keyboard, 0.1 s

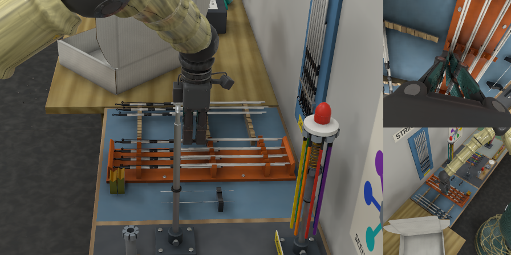R 28 768 1159, 0 100 0, 6 0 -100, 7. Camera 820, 2 54 84, 100 -3 0

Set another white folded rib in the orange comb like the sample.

> f1 z15
